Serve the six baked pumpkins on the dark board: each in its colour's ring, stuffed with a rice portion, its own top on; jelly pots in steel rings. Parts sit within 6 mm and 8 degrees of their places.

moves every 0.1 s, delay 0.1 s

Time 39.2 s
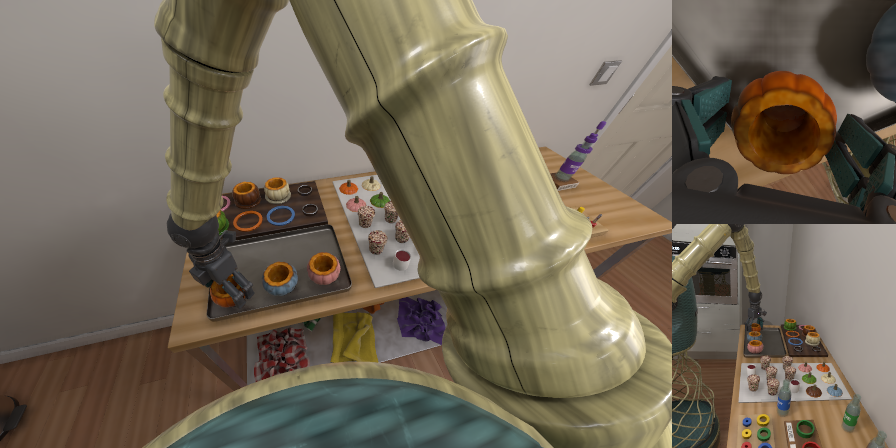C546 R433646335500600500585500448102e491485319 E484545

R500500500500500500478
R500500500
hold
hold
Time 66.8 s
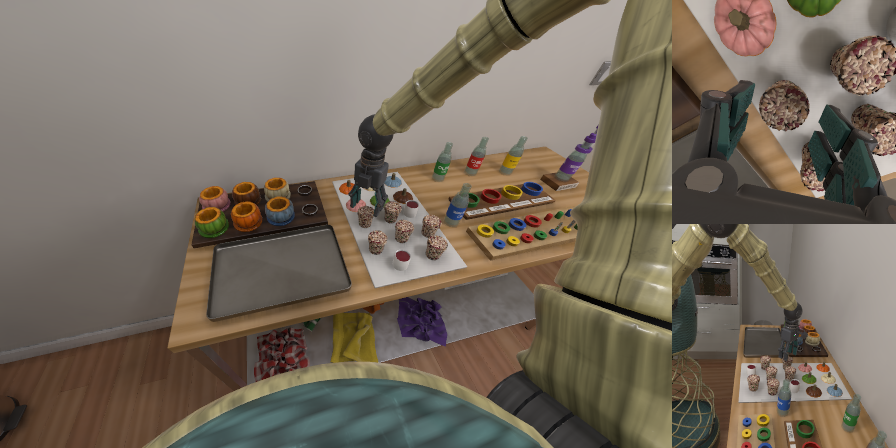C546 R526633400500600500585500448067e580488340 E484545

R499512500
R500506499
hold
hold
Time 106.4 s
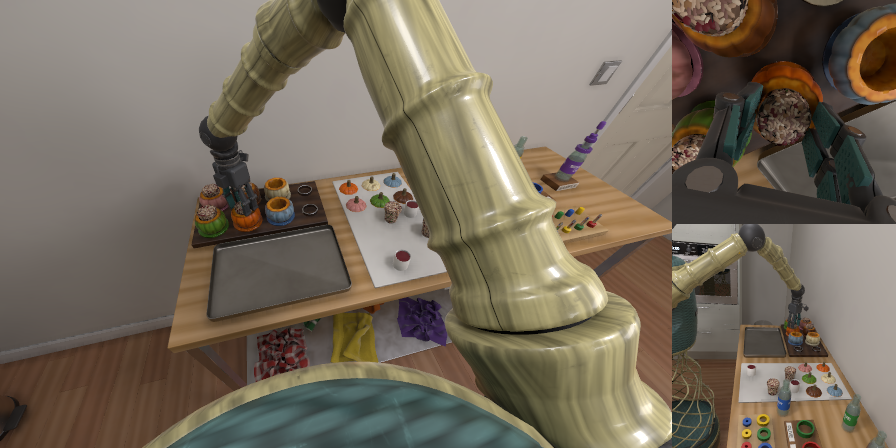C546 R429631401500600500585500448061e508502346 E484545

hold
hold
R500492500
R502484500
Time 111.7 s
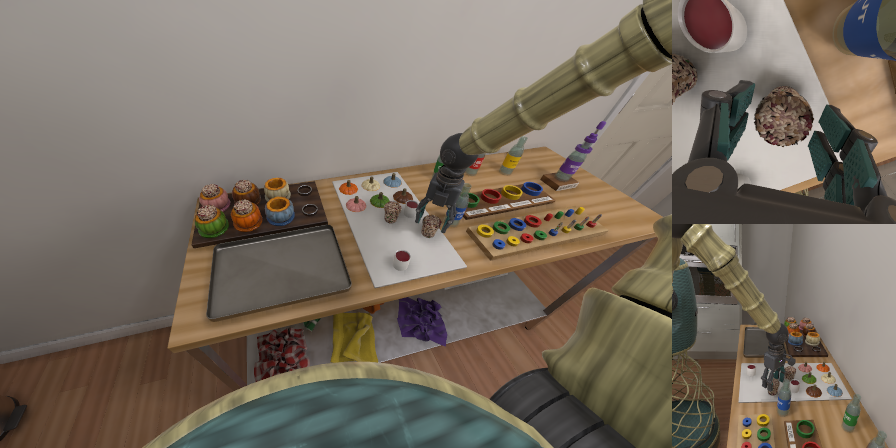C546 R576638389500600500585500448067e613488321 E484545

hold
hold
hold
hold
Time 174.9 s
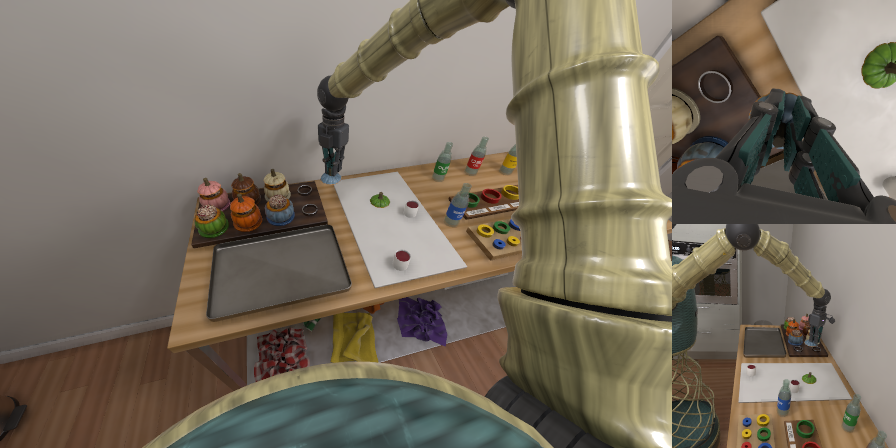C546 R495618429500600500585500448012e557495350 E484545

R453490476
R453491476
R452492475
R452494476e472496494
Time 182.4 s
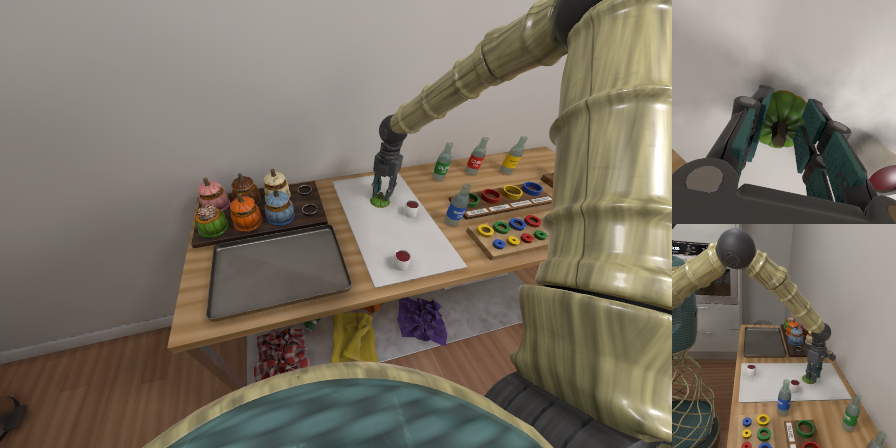C546 R545645433500600500585500448034e587508353 E484545

hold
R499500500
hold
hold
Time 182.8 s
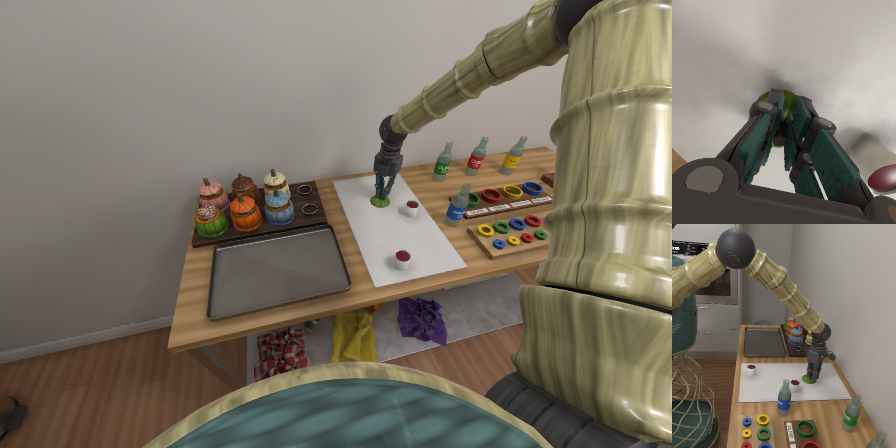C546 R545645433500600500585500448012e587508353 E484545

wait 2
R499494500
R499486499
R497475499
R494466498
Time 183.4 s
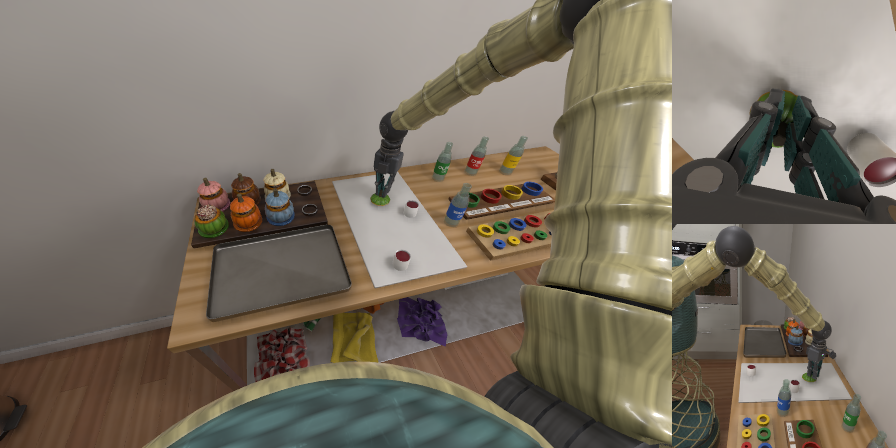C546 R544639433500600500585500448012e587505351 E484545

R486459496e499480485
R477455494e495478485
R467459491e486478487
R458467489e478480491
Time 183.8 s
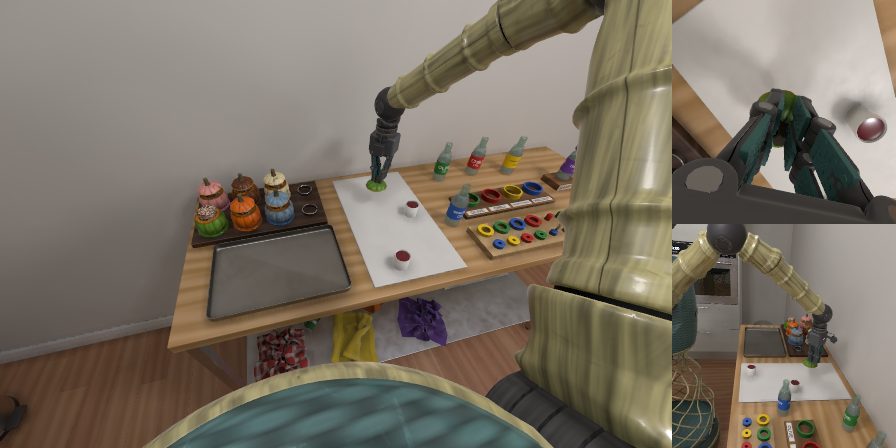C546 R535621430500600500585500448012e584495345 E484545

R451477487e473485495
R448485487e469489498
R447491486e467492500
R447493486e466493501
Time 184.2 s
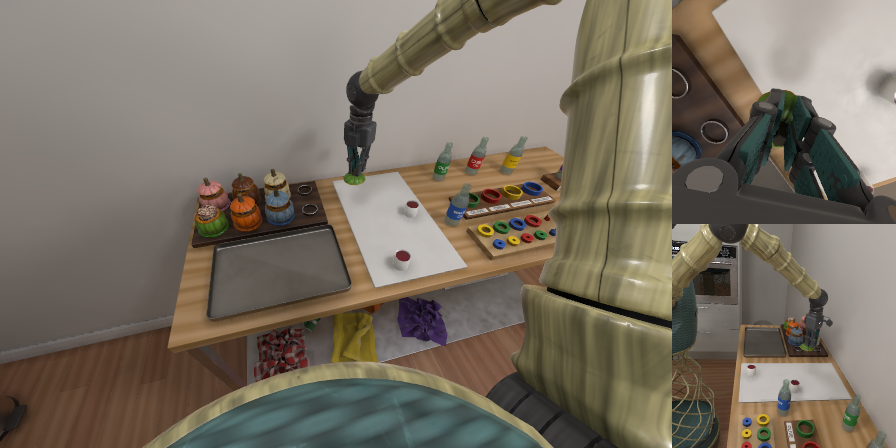C546 R513614425500600500585500448012e571490343 E484545

R446494486e466495501
R446495486e466496500
R446495486e465497500
R446494486e465498499
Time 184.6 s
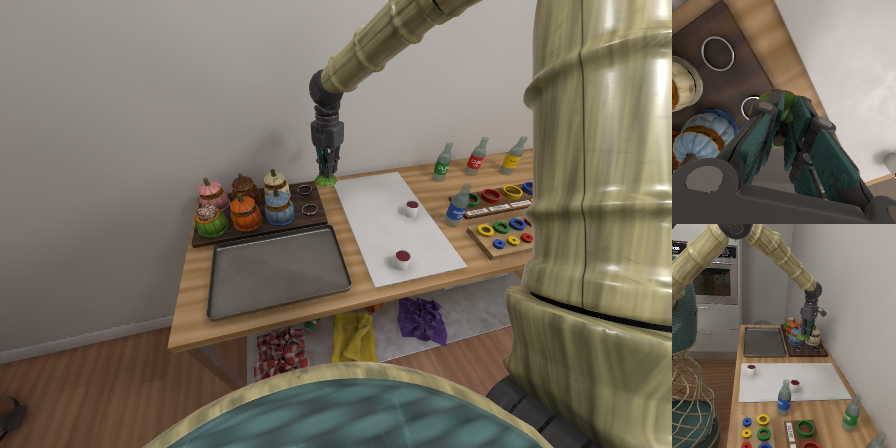C546 R490612419500600500585500448012e555488344 E484545

R447494486e465499498
R447494485e465500498
R447494486e465501498
R446494486e464502497
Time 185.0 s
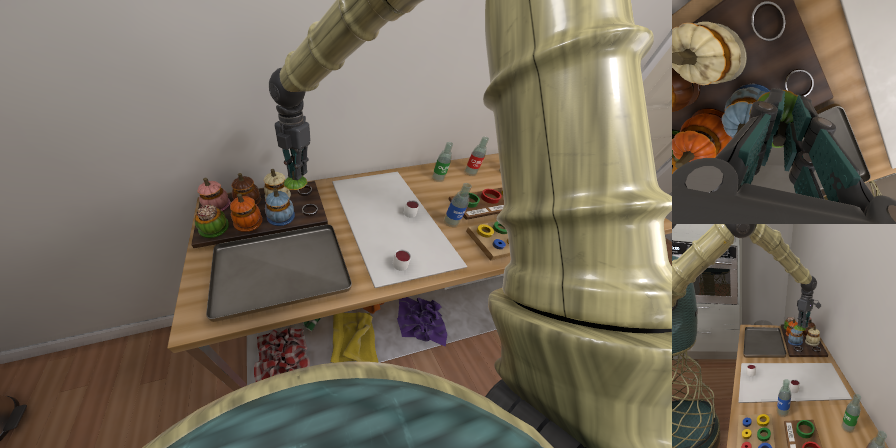C546 R467609413500600500585500448012e539487343 E484545

R446495486e464504497
R446495486e464505496
R446494485e464506495
R447494486e464507495
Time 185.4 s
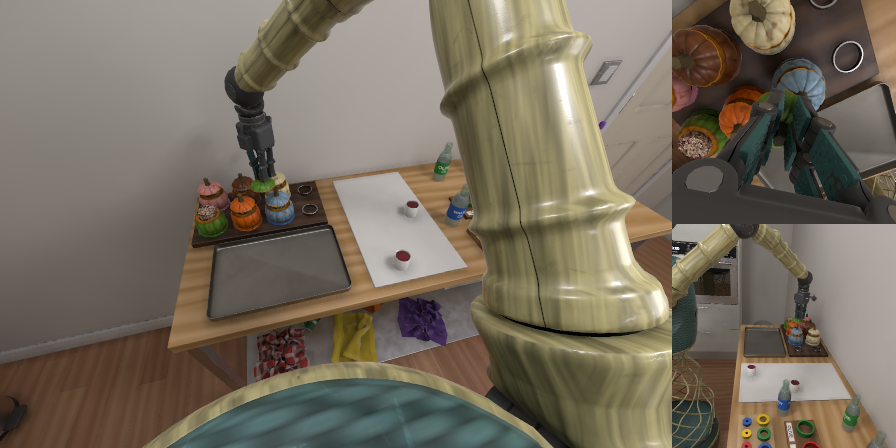C546 R443607407500600500585500448012e523489341 E484545

R447495486e464508495
R447497486e463510495
R446500486e462513495
R448504486
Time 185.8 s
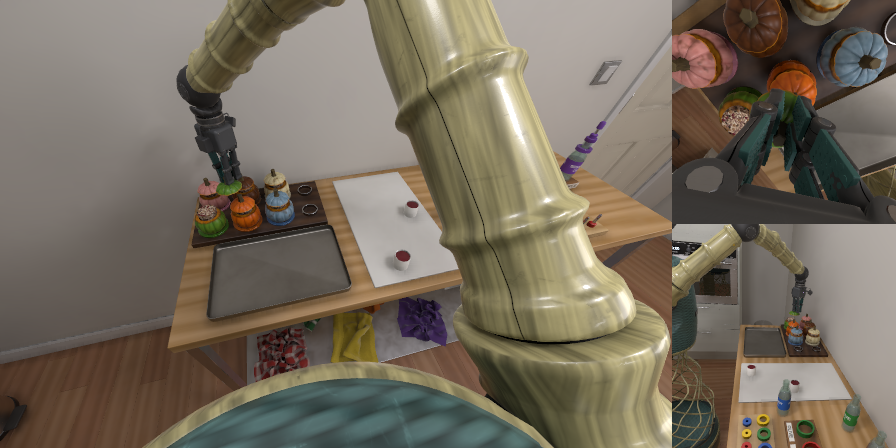C546 R420606402500600500585500448012e507494339 E484545

R456514488
R466521491
R481522495
R493516499
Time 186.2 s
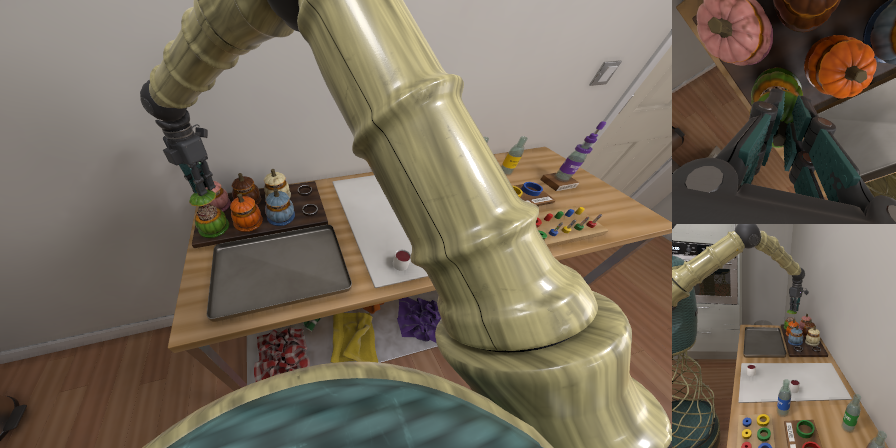C546 R405613398501600500585500448012e494502338 E484545

R499509500
hold
hold
hold
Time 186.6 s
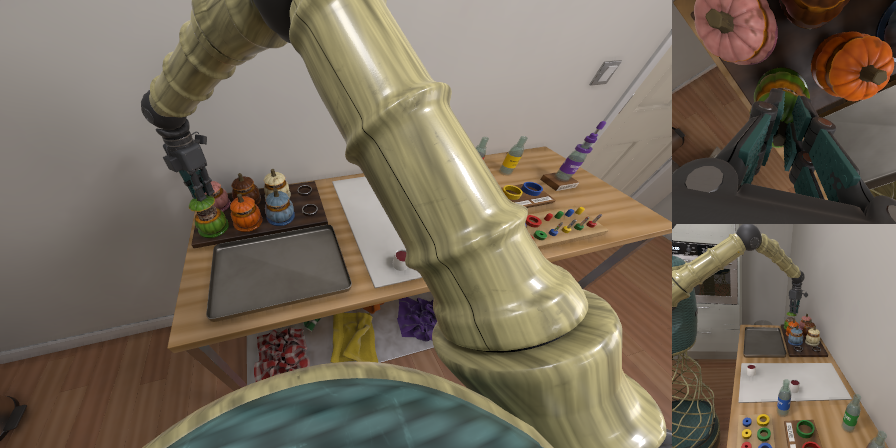C546 R404616398500600500585500448012e493503338 E484545

hold
hold
R501499500
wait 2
R500500500
hold
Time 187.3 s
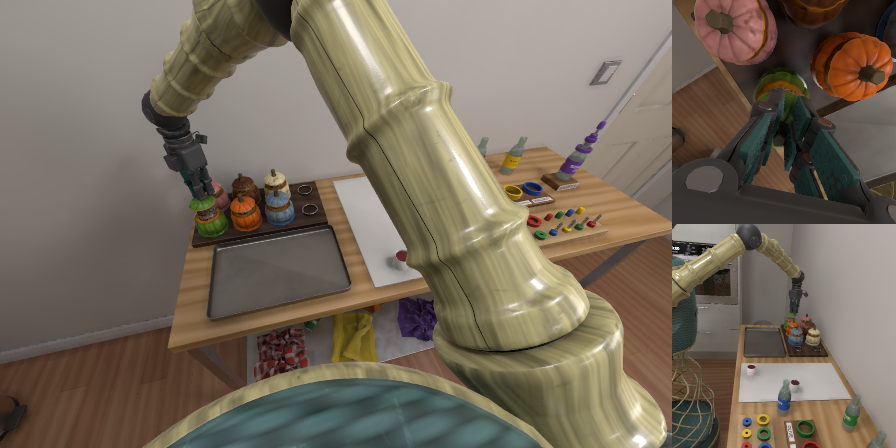C546 R404615398500600500585500448012e493503338 E484545

R500501500
R500508500
R500515500e499508506
R499516499
R500512500
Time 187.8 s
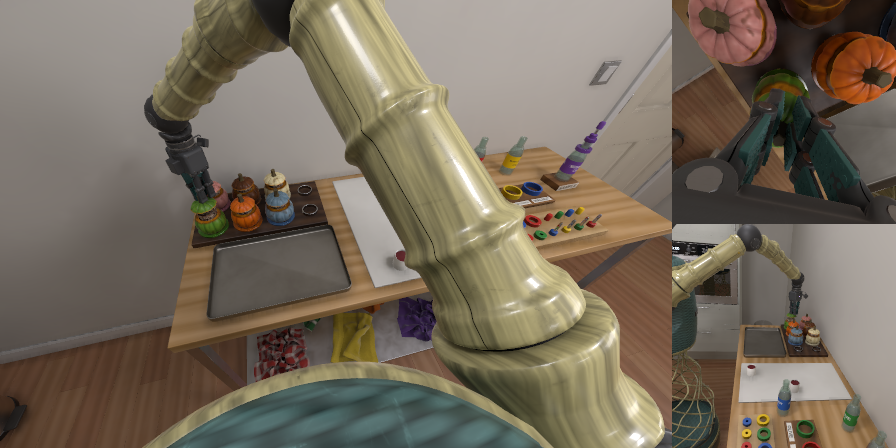C546 R404620398500600500585500448012e493505340 E484545

R501507499
R500503499500500500518
hold
hold
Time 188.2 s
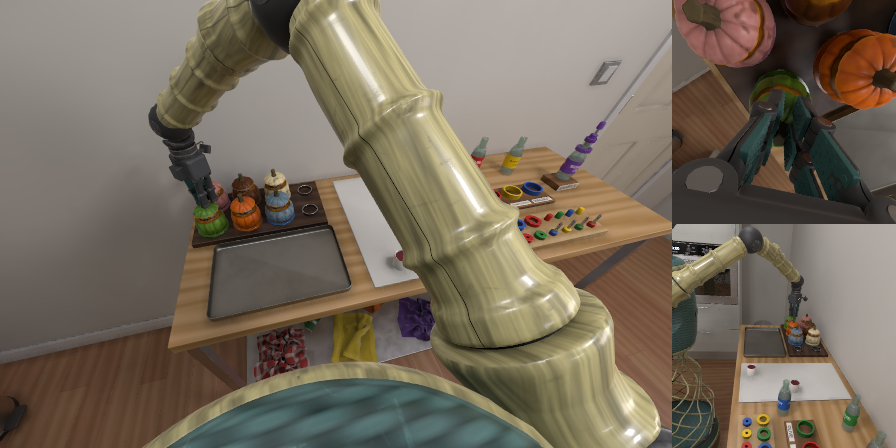C546 R404623398500600500585500448015e492506340 E484545

hold
hold
hold
hold
R500490500
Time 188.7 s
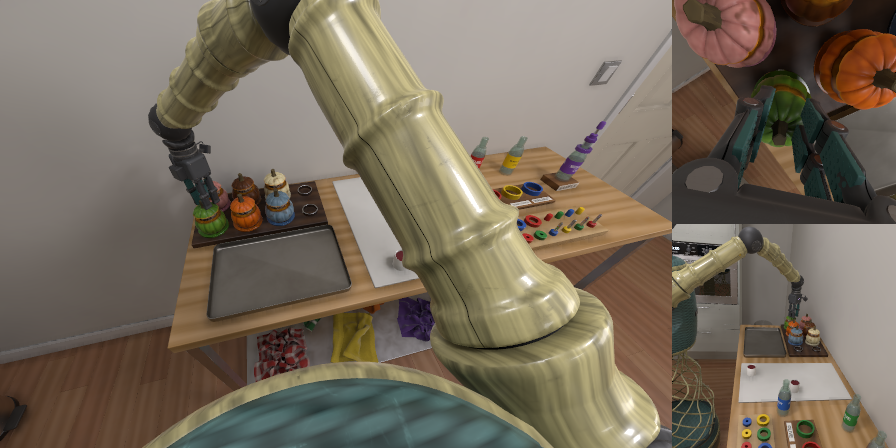C546 R404623398500600500585500448030e492506340 E484545

R501480500
R506474498
R514476496500500500532
R530485493e527477496
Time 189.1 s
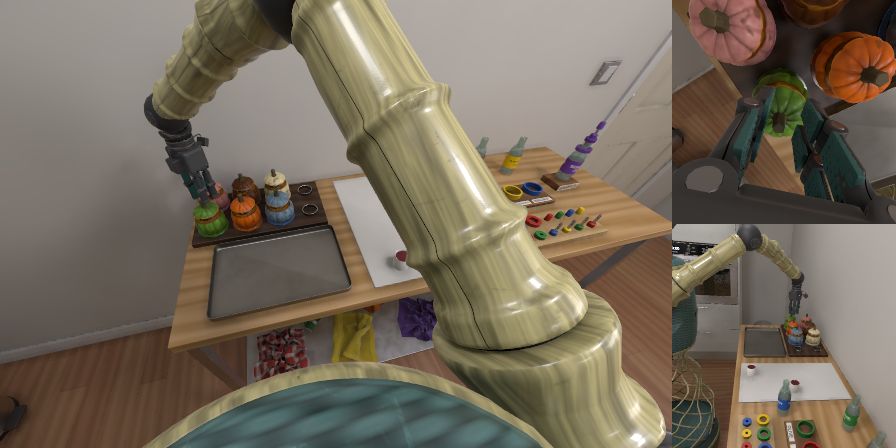C546 R406614397500600500585500448030e496500338 E484545

R544496488
R552503486
R554505485
R554507485e537479496
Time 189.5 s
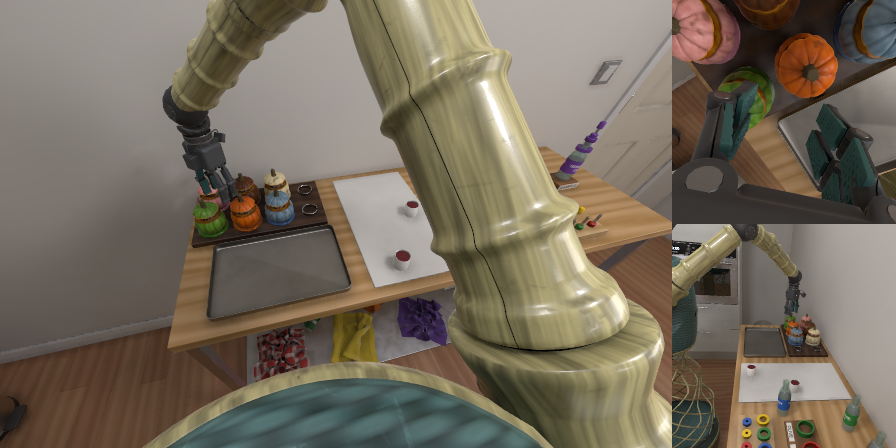C546 R425613392499600501585501448062e510488335 E484545

R554507485e537482497
R555508486e536483496
R554507485e534484494
R554507485e533485493
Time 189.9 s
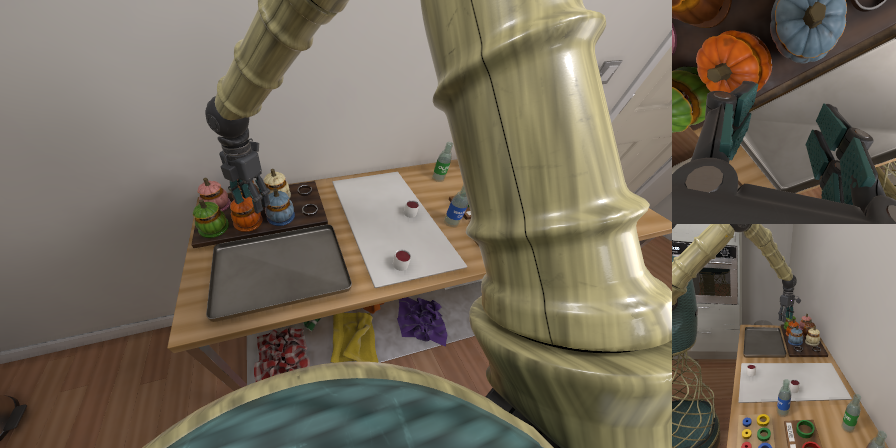C546 R449616386499600500585501448062e527481333 E484545

R554507485e533487492
R554507486e533488492
R554508486e533489492
R553507486e532490491
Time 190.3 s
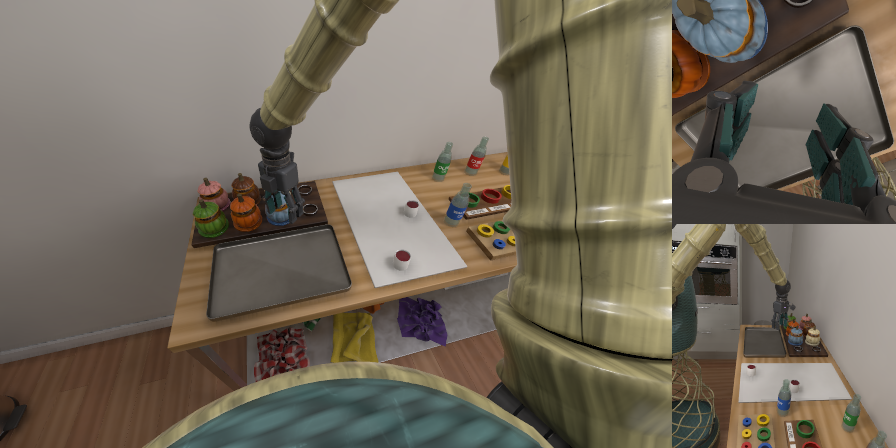C546 R472620379499600500585501448062e542475329 E484545

R554507485e532491490
R554507485e532491490
R554507486e532492490
R554507486e531493489
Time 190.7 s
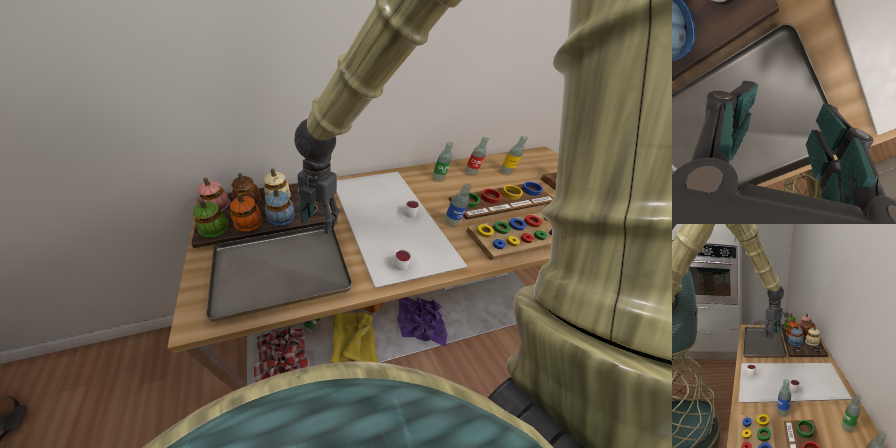C546 R496623373499600500585501448062e556471325 E484545

R554507486e531494488
R554507486e531495488
R554507485e531496487
R553507486e530497486
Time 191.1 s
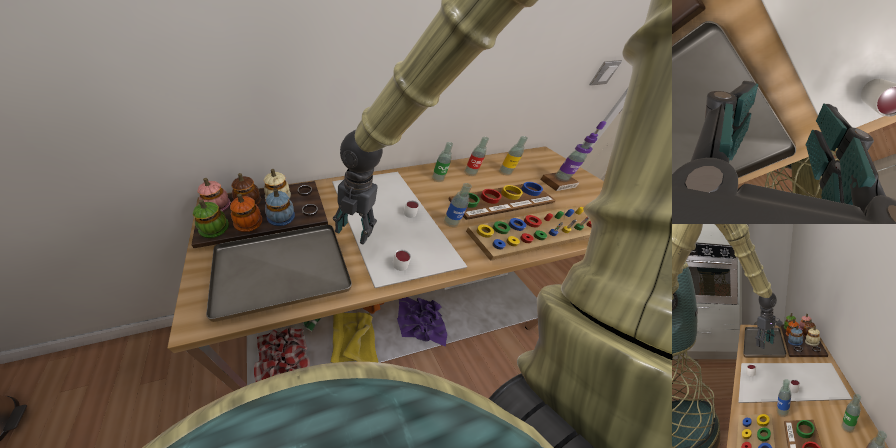C546 R519626366499600500585501448062e571469319 E484545

R553508486e529498487
R550510487e526499490
R545513488e519501494
R530515493e507503501
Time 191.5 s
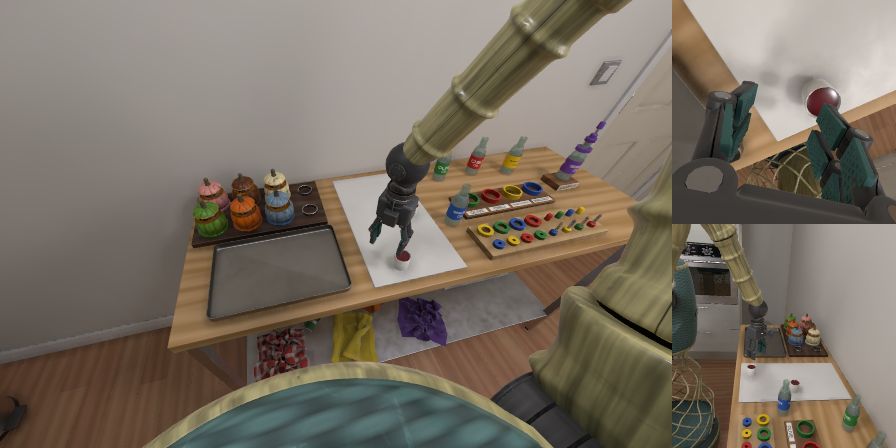C546 R541631360499600500585501448062e584469315 E484545

R516514497e496504507
R505509500e493502507
Re495500503
hold
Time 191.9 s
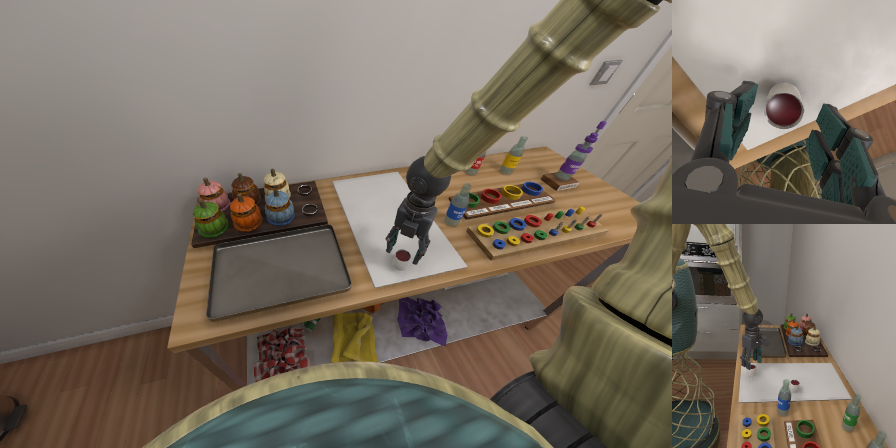C546 R548635358499600499585500448062e583470317 E484545

R500499500
hold
hold
R499500500
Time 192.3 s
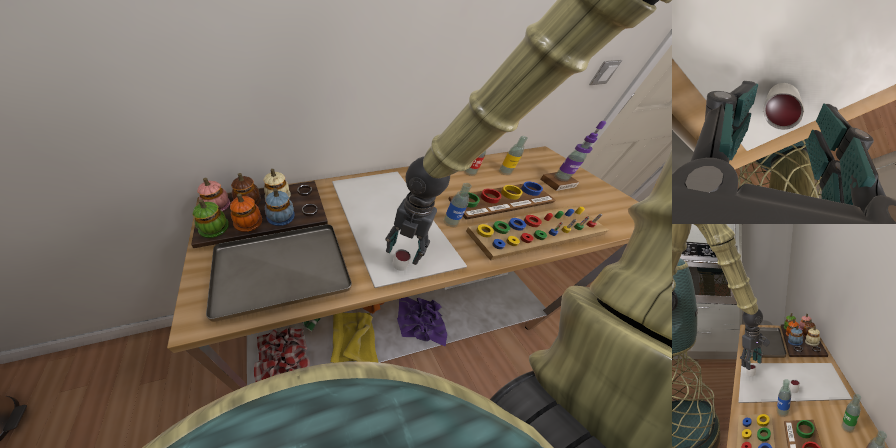C546 R548635358500600500585500448062e583470317 E484545

hold
R499500500
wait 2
R499505500
R500511499
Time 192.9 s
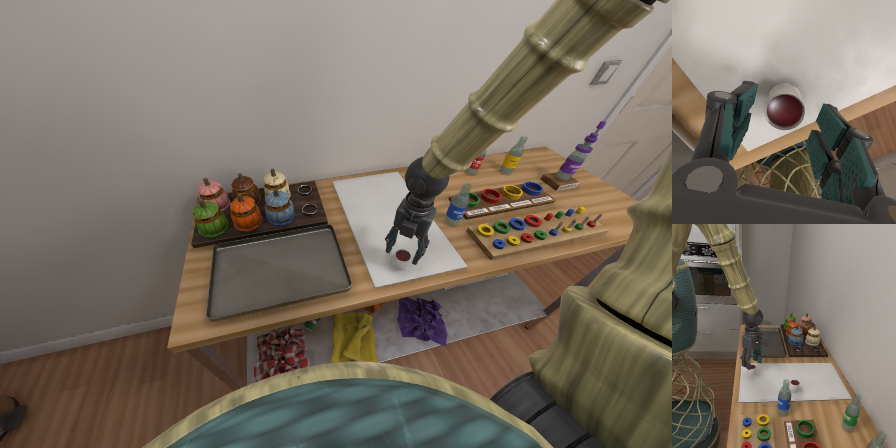C546 R548636358500600500585500448062e582471318 E484545

R500516500
R500517500
R500513500
R500509499
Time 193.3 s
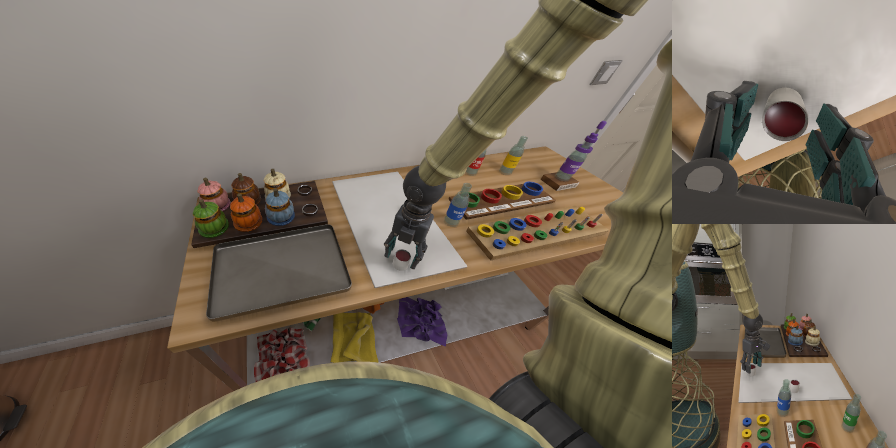C546 R548642358500600499585500448062e576473324 E484545

R500504499
hold
hold
R500500500500500500477
hold
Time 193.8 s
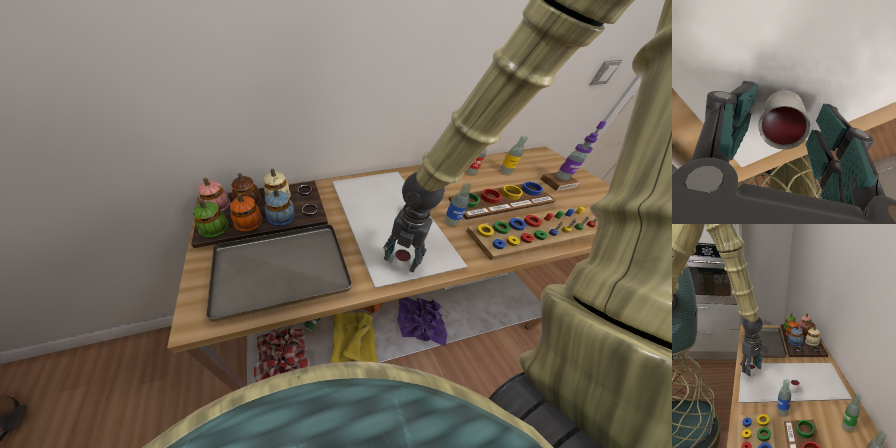C546 R548644358500600500585500448062e575474325 E484545

hold
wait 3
R499499500500500500496
hold
hold
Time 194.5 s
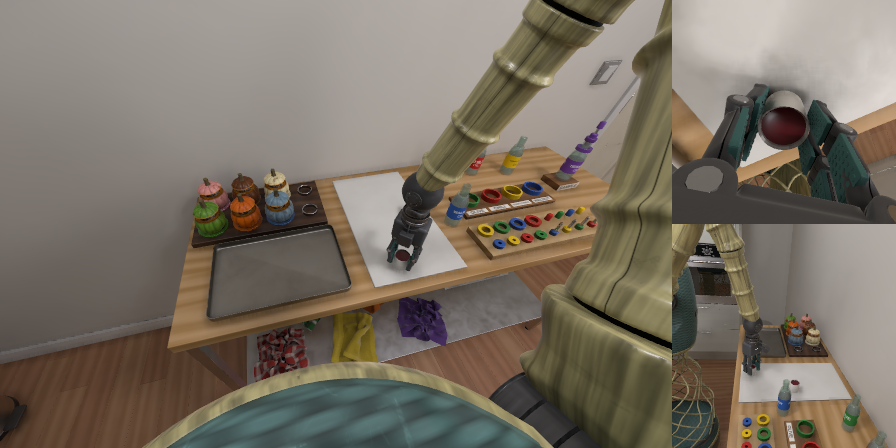C546 R548644358500600500585500448042e575474325 E484545

hold
hold
R500500499
hold
R500499499
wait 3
R499493500e506497495
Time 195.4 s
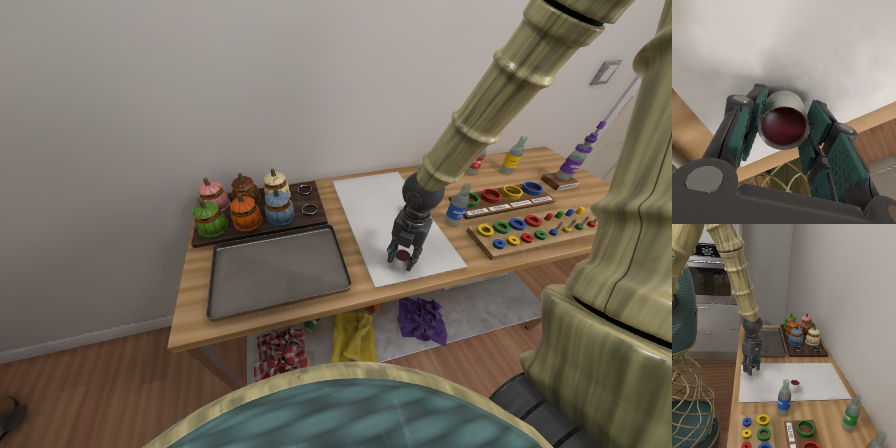C546 R548644358500600500585500448042e575474325 E484545

R498486501e512494488
R495477505e518492482
R490470511e520492480
R480469521e514495488
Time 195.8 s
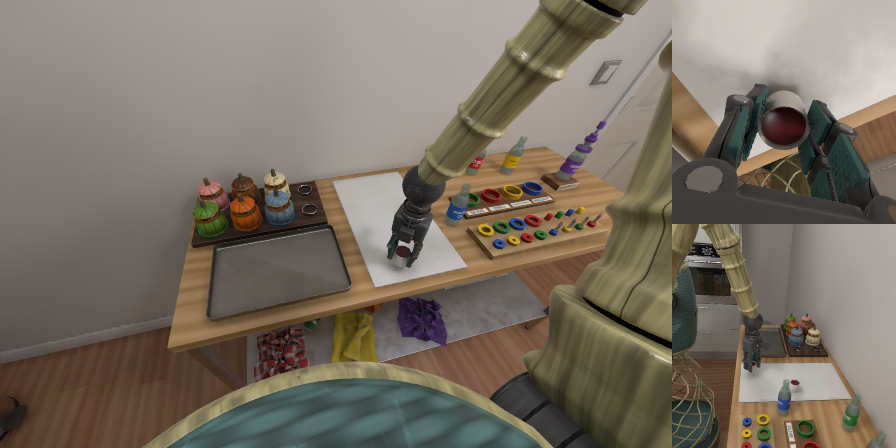C546 R546637360500600500585500448042e581471318 E484545

R471474531e503501500
R464483538e492507513
R462492541e485511522
R462498541e481514527
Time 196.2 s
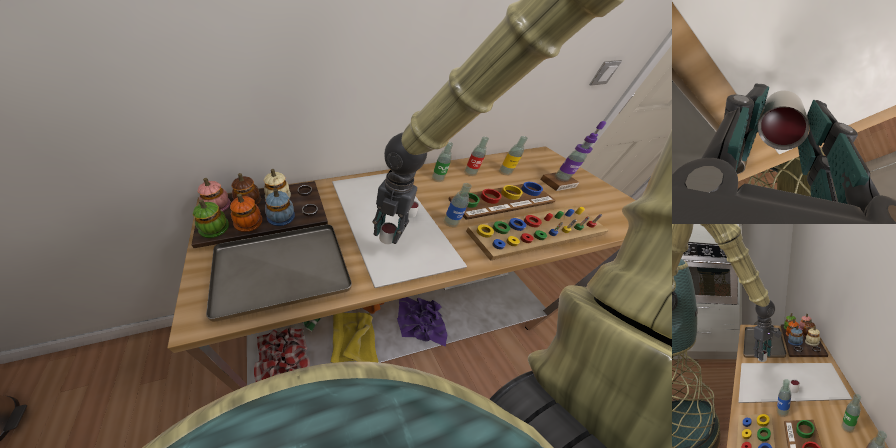C546 R534627374500600499585499448042e579473323 E484545

R461500541e479516527
R461501541e477517527
R461501541e476518526
R461501541e475519526
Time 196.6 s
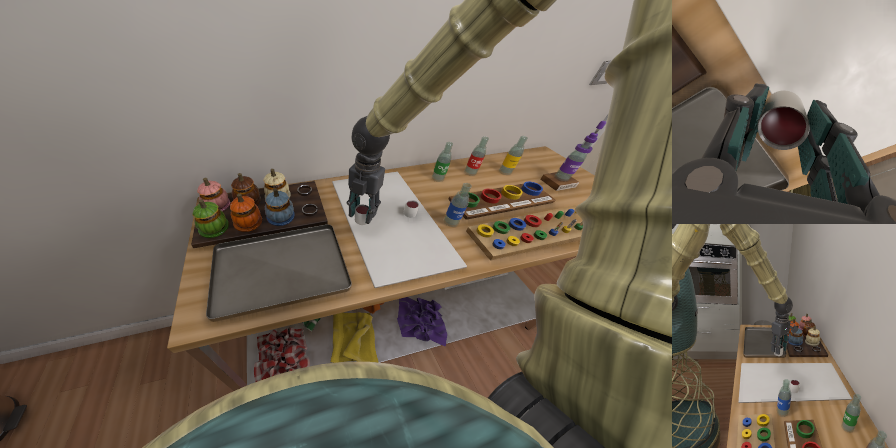C546 R517627392500600499585499448042e569480335 E484545

R462501541e475520525
R462501541e474521524
R461501542e473522523
R461501542e473524523
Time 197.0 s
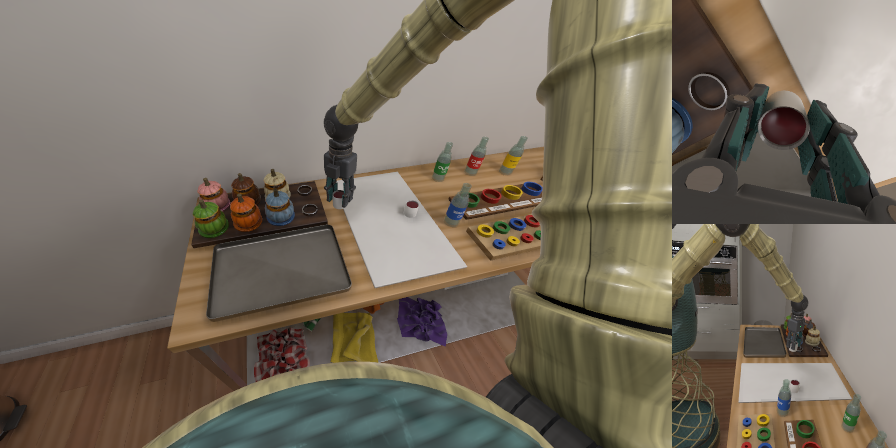C546 R501627410500600499585499448042e558490345 E484545

R462502541e472525522
R462503541e471527521
R462504541e470529520
R466506538e471530518
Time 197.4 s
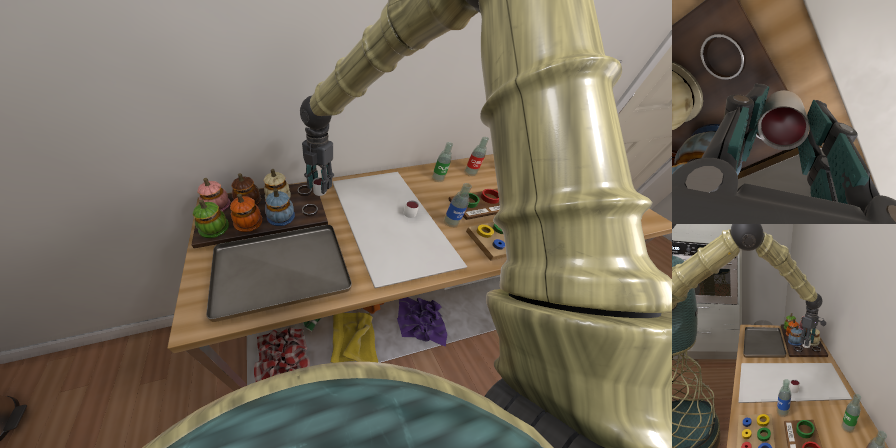C546 R484628428500600499585499448042e545502355 E484545

R471509532e475528516
R480510521
R489510512
R496507505
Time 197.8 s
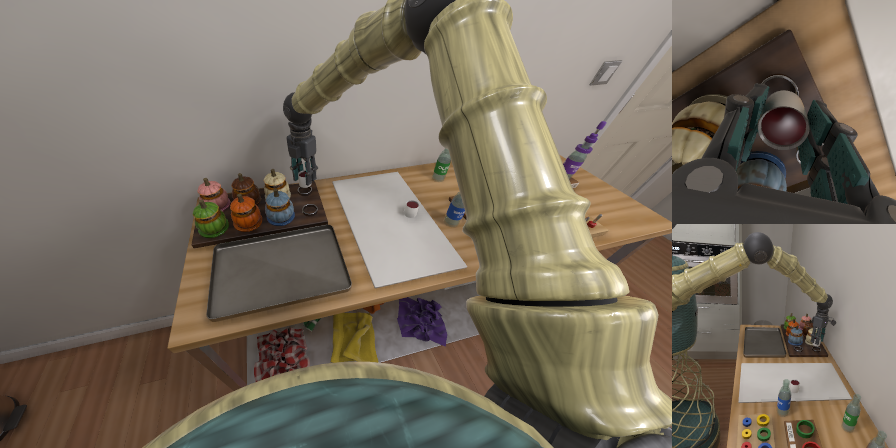C546 R473632440500600499585499448042e537512360 E484545

hold
hold
hold
R501504499
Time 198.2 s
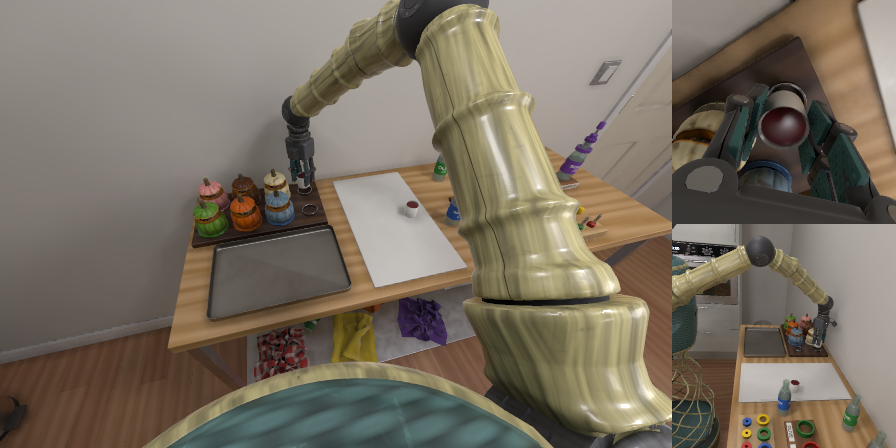C546 R472634441500600500585500448042e536513361 E484545

R501509499
R501512499
R501513499
R500511499
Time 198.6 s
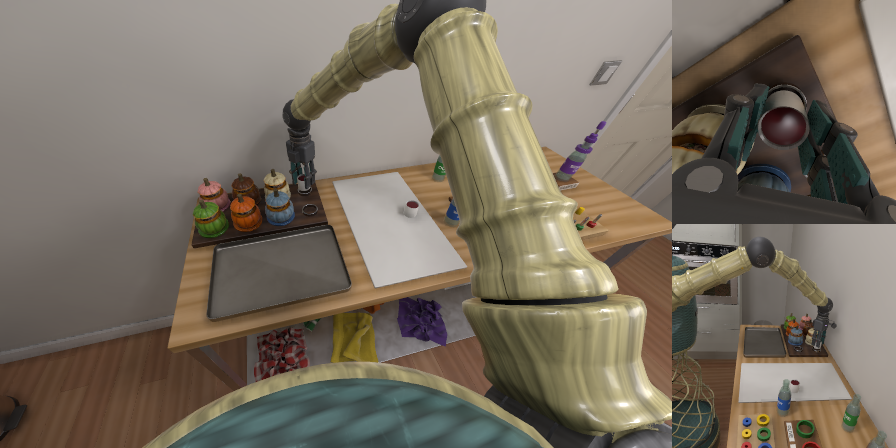C546 R473638440500600500585500448042e535515362 E484545

R500507500
R500503500
R500501500500500500514
R500500500
